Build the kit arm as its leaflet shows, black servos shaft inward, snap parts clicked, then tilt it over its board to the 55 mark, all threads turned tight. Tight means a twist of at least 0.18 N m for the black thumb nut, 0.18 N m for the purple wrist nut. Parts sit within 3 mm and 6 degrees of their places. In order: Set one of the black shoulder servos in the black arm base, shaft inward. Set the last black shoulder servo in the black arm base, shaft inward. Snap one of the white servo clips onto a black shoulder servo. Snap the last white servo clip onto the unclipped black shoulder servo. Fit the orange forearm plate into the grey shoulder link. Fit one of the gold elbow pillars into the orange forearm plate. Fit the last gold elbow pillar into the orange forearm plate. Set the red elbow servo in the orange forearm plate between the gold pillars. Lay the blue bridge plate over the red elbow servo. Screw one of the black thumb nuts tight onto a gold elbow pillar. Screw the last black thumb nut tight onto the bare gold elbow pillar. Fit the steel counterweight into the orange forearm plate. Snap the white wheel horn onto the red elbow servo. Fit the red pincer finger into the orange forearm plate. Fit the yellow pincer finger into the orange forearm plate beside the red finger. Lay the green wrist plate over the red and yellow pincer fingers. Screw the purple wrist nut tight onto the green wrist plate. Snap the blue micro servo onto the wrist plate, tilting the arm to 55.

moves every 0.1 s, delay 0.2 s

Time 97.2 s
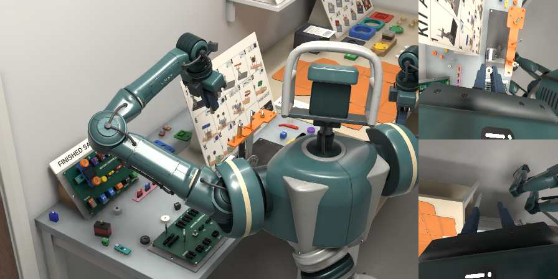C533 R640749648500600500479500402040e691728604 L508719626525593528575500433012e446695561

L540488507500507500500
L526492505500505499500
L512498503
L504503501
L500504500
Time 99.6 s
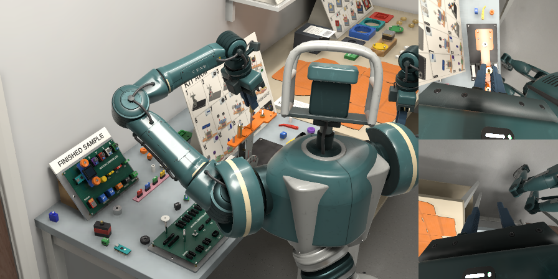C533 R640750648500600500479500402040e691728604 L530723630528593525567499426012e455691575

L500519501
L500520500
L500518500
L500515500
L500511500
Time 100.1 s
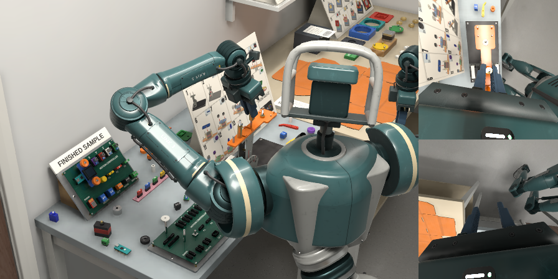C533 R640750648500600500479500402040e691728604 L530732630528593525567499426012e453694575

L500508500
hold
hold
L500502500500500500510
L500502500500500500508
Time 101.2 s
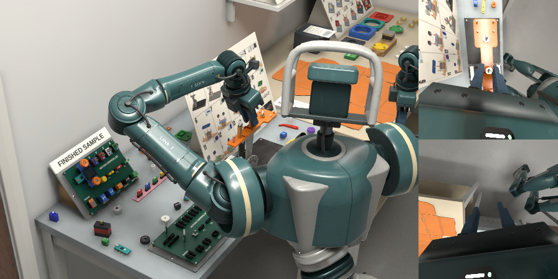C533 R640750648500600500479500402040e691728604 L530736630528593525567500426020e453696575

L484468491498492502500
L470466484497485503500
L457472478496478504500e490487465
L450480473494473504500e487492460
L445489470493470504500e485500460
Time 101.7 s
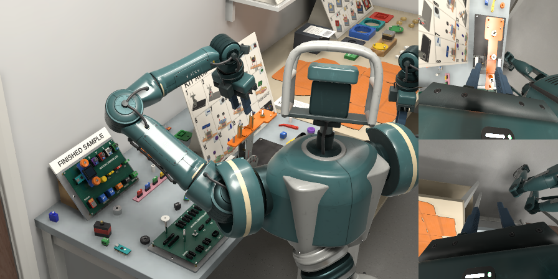C533 R640750648500600500479500402040e691728604 L518721624519595526581500441032e451690565

L444498470492470503500e484507462
L446511471492470502500e484513465
L449523472492470502500
L451532472492470501500
L453536473492471500500
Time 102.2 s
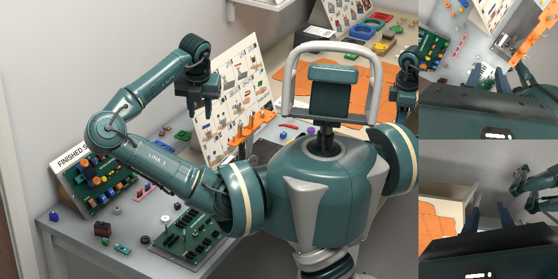C533 R640750648500600500479500402040e691728604 L489722608502598519600499493032e442695545

L455537473491471499500
L456537474492471499500
L457536474493472498500
L456536474493472497500
L457536474493472496500
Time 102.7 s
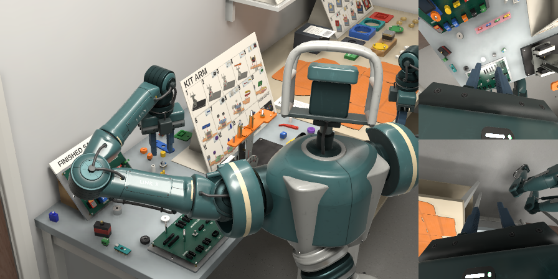C533 R640750648500600500479500402040e691728604 L465742593499600505589499545032e436714527

L458536475494472496500
L458535476495472495500
L458535476495472495500
L461533477496474495500
L466529480497477495500e509519482
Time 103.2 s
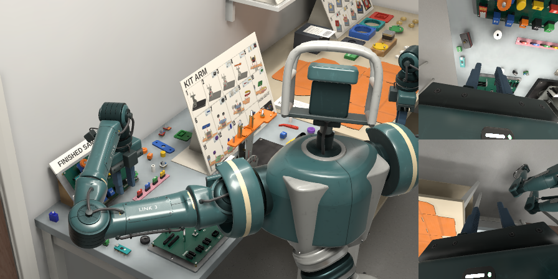C533 R640750647500600500479500402040e691728604 L443762579509599495553499585032e438730510

L474522486498483496500
L483514492499489498500
L492508496
L497504499500498500500
hold
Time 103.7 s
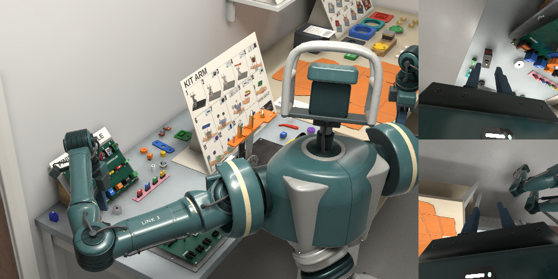C533 R640750647500600500479500402040e691728604 L431772571517598495528500596032e441736504

hold
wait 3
L502507498
L503515497
L502519497500501500500
L501519499
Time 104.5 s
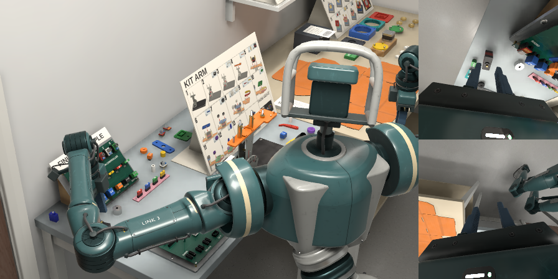C533 R640750648500600500479500402040e691728604 L431775571517599496528500596032e442737503

L500515500
L500510500
L500505500
hold
hold
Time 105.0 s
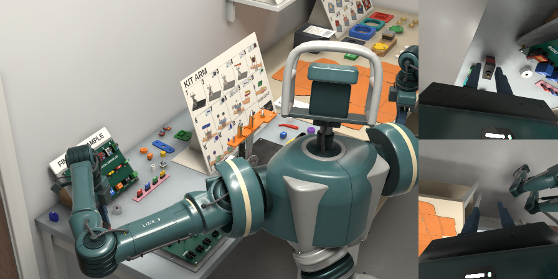C533 R640750648500600500479500402040e691728604 L432782570517598495528500596032e442737502

hold
L500500500500500500477
hold
hold
hold
hold
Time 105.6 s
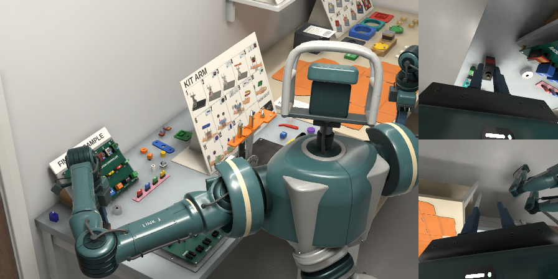C533 R640750648500600500479500402040e691728604 L432783570517599495528500596020e442737501

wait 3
L501488500
L502475501500501500500
L508460504500504500500
L515451507499508500500
L527453513499515500500
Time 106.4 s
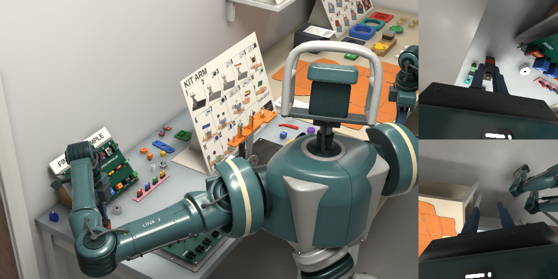C533 R640750647500600500479500402040e691728604 L432775571516599495530500596019e441736503

L537459519499521500500
L544466523500525500500
L547470524500527500500
L547471524500528500500e495465536
L547472525500527499500e500460540
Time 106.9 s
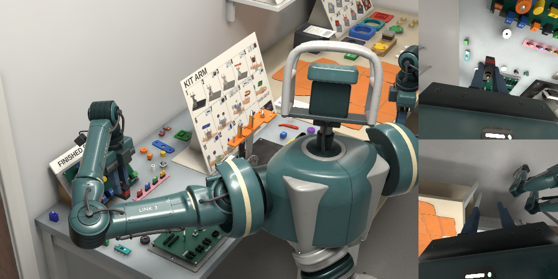C533 R640750648500600500479500402040e691728604 L450752580513599490561501579019e436723519

L547472525500527499500e504460542
L548472526500528499500e509460546
L548471526500528499500
L548471526500527499500
L548473526500527499500
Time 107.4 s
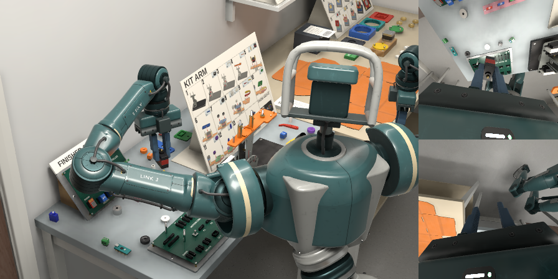C533 R640749648500600500479500402040e691728604 L475737594506599484592501538019e439701543

L549474526500528500500e531464543
L549476527500528500500e537463539
L549477527500527499500e541466535
L550480528501527499500e545471534
L550484528501527500500e548476531
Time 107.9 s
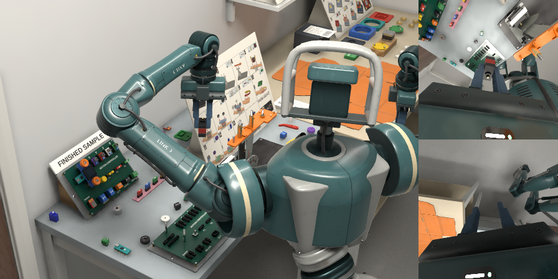C533 R640750647500600500479500402040e691728604 L501722609497598482599501487019e457683566

L545496525500524500500e543484527
L538508521500520499500e532494525
L521518513501512499500e514503517
L507522505501505500500e501506508
L500517501
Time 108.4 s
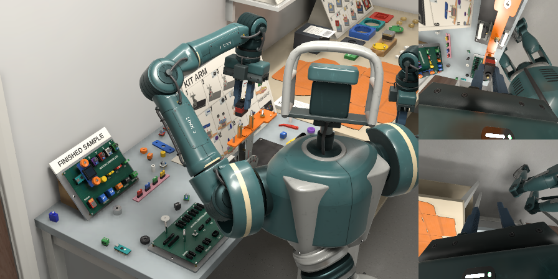C533 R640750648500600500479500402040e691728604 L525720622490598485584500446019e476676581

L499509501
hold
L500501500
hold
hold
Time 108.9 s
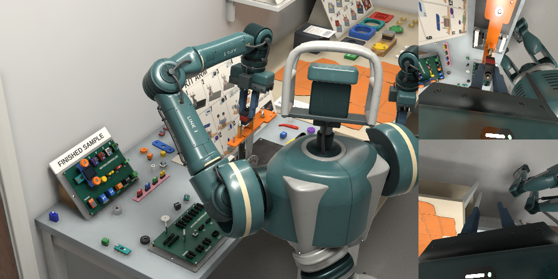C533 R640750648500600500479500402040e691728604 L525726623490599486583501444019e475678582

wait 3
L499508501500499499500
L499516502499499499500
L499516502
L499511501
L499508500
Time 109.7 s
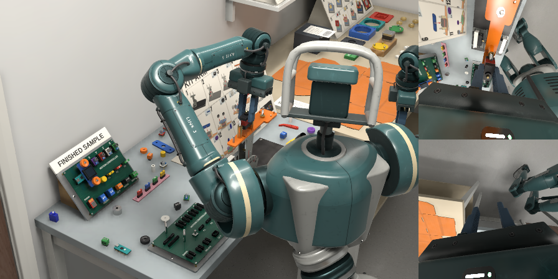C533 R640750648500600500479500402040e691728604 L525731624491598485584499445019e474680583

L500507500
L500506500
L500505500
hold
L500501500
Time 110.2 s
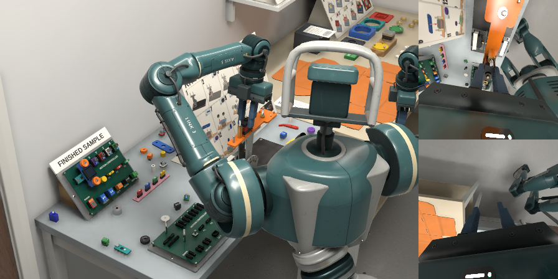C533 R640750648500600500479500402040e691728604 L525735623491598485584499445019e473681584

hold
hold
L500501500500500500510
L500501500500500500508
hold
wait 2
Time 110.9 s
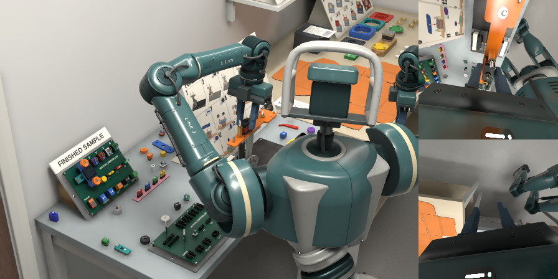C533 R640750648500600500479500402040e691728604 L525735623491598485584499445027e473681584

hold
L499487500
L496474500500500500513
L483465498
L467465496e486493479
L451481494e476497472
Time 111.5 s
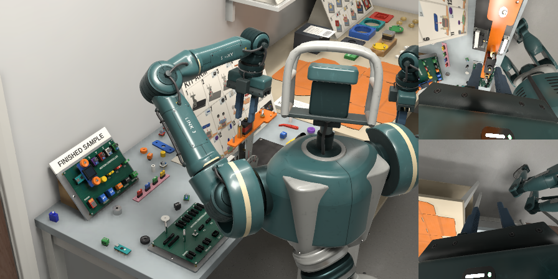C533 R641750648500600500479500402040e691728604 L522726623491598485584499445038e472679581

L442501492e470503468
L438512493e467511470
L438515496e468517475
L443517505e478513482
L448518515e488510491
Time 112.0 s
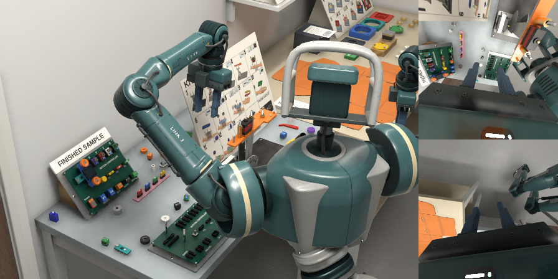C533 R640749647500600500479500402040e691728604 L492725619492599485584499445040e456682565

L463513518e495507501
L476510517
L485507515
L487507516501501501500
L480510524501505500500
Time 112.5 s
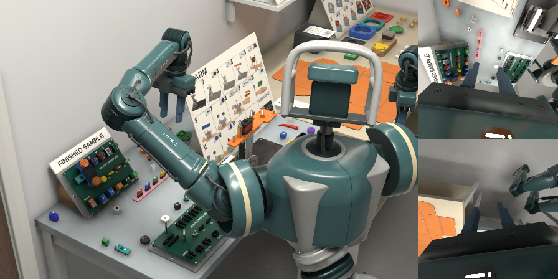C533 R640750648500600500479500402040e691728604 L473732627492598485584499445040e453687565

L470514534501511499500
L465517540502521499500
L464518542503531499500
L468518540503535498500e506516522
L472519538503537497500e507516522
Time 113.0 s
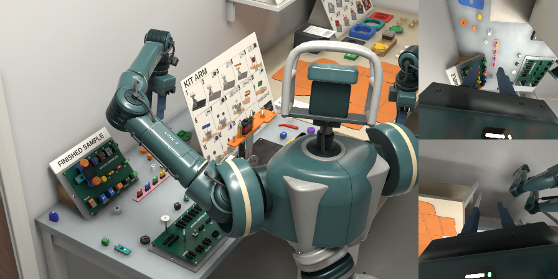C533 R640750648500600500479500402040e691728604 L457739644490599490564499423040e454694576

L483523535503537497500
L494529533502537497500
L506535531501538497500
L515538528501537497500
L520540526501537496500
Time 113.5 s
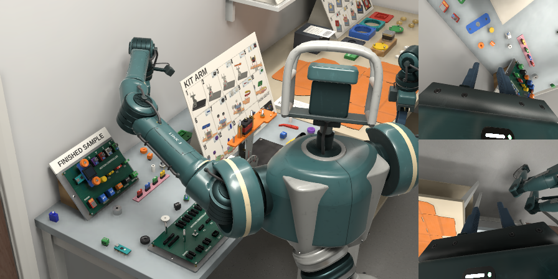C533 R640750648500600500479500402040e691728604 L450754662493600499500499400040e458705589

L521540525500537496500
L520539524500534497500
L518537521499530498500
L512532513499520499500
L506526506500509499500
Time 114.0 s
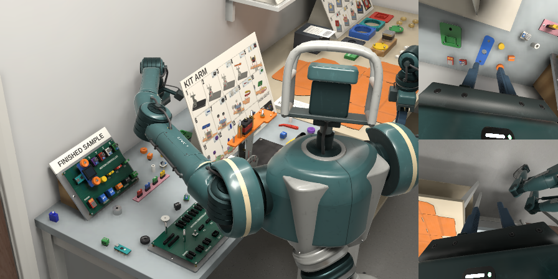C533 R640750648500600500479500402040e691728604 L460775675500600500439500420040e468719601

L501516502501503500500
L500506501
L500502500500500500500
hold
hold
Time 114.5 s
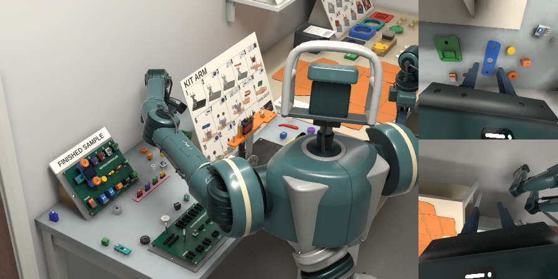C533 R640750647500600500479500402040e691728604 L461783677500600500433500426040e470723603

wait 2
L499505499
L499510499
L499511499
L500508500
hold
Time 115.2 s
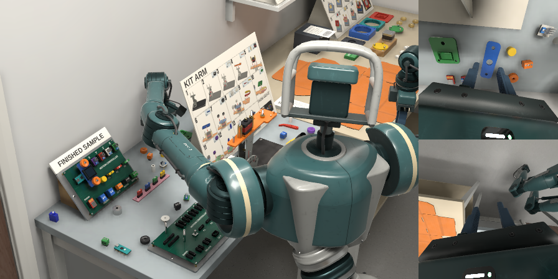C533 R640750648500600500479500402040e691728604 L461786677501600500433500426040e470725603

hold
L500501500
hold
hold
L500501500500500501476
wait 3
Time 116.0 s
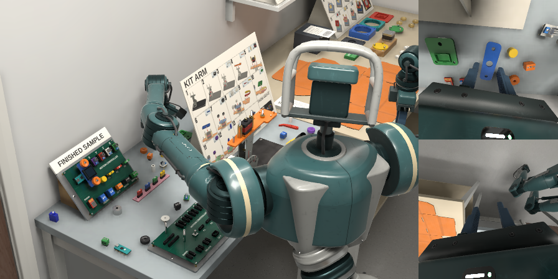C533 R640750647500600500479500402040e691728604 L461787677499600500433499426040e470725603

hold
hold
L501500501
hold
hold
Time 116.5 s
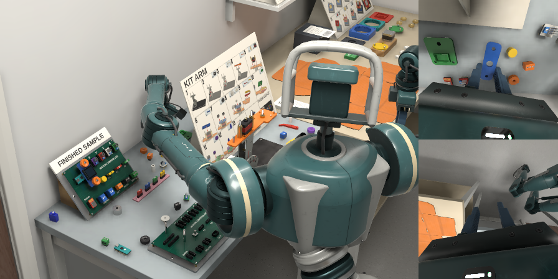C533 R640750647500600500479500402040e691728604 L461787677499600500433499426028e469725603

hold
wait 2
L500489500
L498475498500498500500
L493460492500494500500
L488452485500489499500
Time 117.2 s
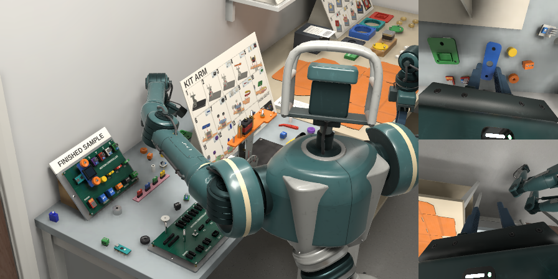C533 R640750648500600500479500402040e691728604 L461782677499600500434500425027e469723602

L482448478500483499500
L478450473500479500500
L477451470500478500500
L480453469499477499500
L496458464499476499500
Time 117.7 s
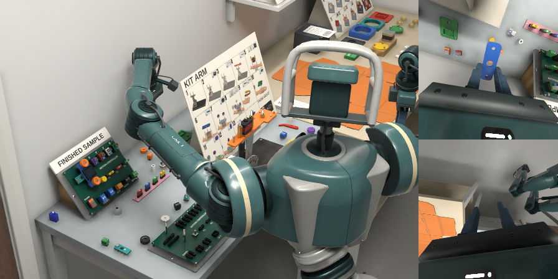C533 R640750648500600500479500402040e691728604 L451755664500600501461501408027e458708590

L514466459499475500500e481476462
L529473456500476500500
L537479456499477500500
L539481457499477499500
L540482457499477499500
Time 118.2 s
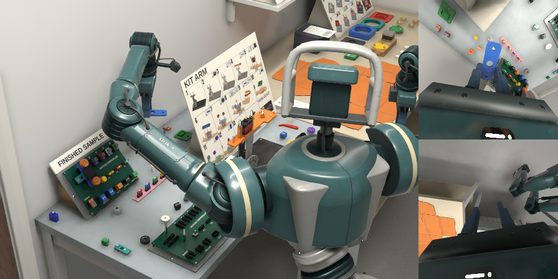C533 R640750647500600500479500402040e691728604 L460738643499600501505501400027e449697570

L541482456499477499500e497486474
L542482458499478499500e501484477
L547482466499477499500e507481487
L552484476499476499500
L557485487499477499500
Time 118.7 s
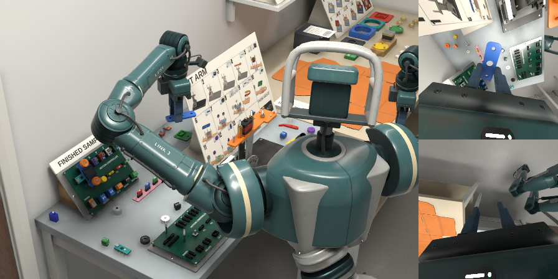C533 R640749647500600500479500402040e691728604 L483728621499600501547501412027e448689557

L560486495499478499500
L559487499500478500500e533471516
L553489499500480500500e533473513
L541491499500485499500e527481509
L527495500500490499500
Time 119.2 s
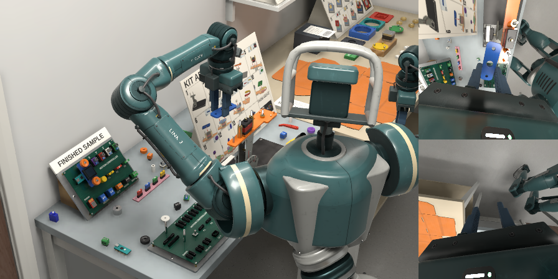C533 R640750648500600500479500402040e691728604 L513720618499600500578501438027e463675564

L513500500500495499500
L504503500
L500504500
hold
hold
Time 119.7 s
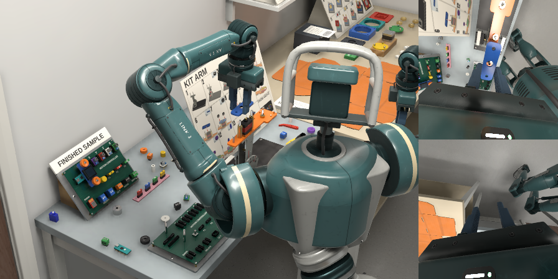C533 R640750648500600500479500402040e691728604 L520720618500600500584500445027e467673566

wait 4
L505504505
L509508509
L508510508500501500500
L504509505
L501508502
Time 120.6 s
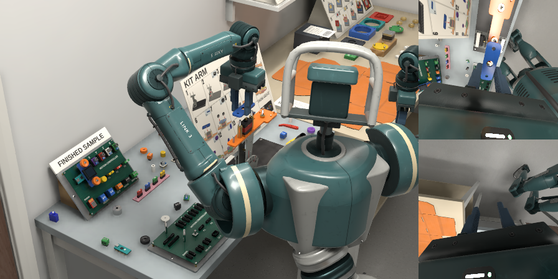C533 R640750648500600500479500402040e691728604 L523722620500600500583500445027e469673569

L500507500
L500506500
L500505500
L500503500
hold
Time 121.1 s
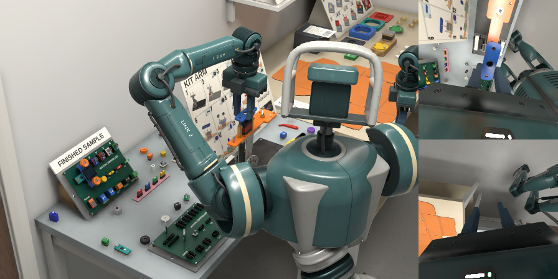C533 R640750647500600500479500402040e691728604 L523726621500600500583500444027e469674570

hold
L500505500
L500510500
L500511500
L500507500
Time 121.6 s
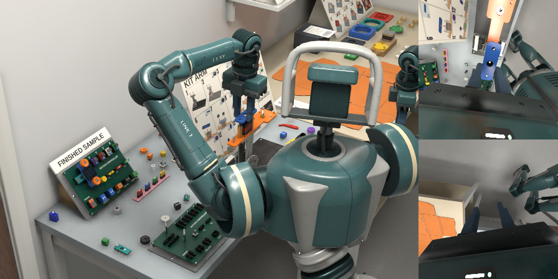C533 R640750647500600500479500402040e691728604 L523728621500600500583500444027e468675570

L500504500
hold
hold
L500501500500500500510
L500501500500500500507
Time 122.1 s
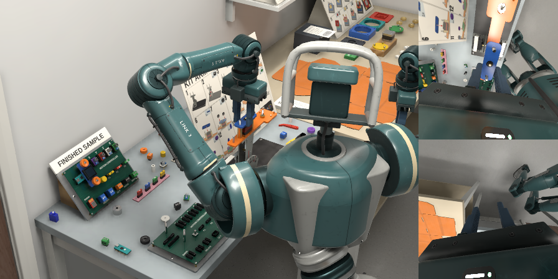C533 R640750647500600500479500402040e691728604 L523731621500600500583500444027e468675571

hold
hold
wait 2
L500488500
L500477500e505492495
L500474500e507491495
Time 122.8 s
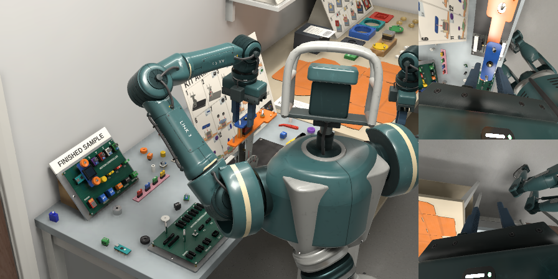C533 R640750648500600500479500402040e691728604 L523729621500600500583500444034e468675571

L500478500
L500487500
L500495500
hold
hold
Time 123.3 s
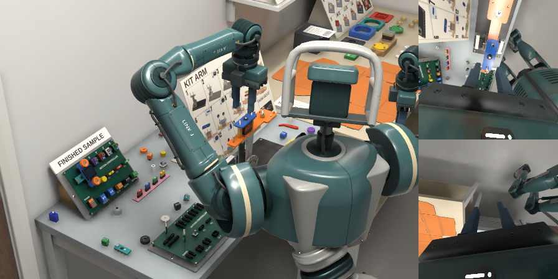C533 R640750647500600500479500402040e691728604 L523720621500600500583500444034e470672569

hold
B501498504
B501494511
B502489519
B503485527
B504482534
B505478541
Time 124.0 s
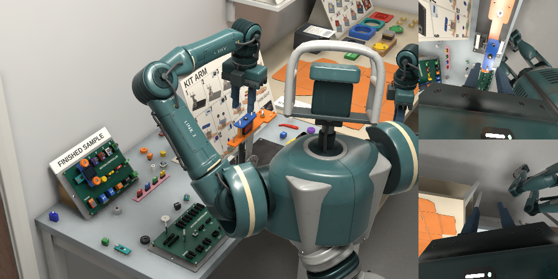C533 R639749651500600500482500402040e691728609 L523720621500600500585500447034e471672567

B505475547
B506472553
B507469558
B508467562
B508465565
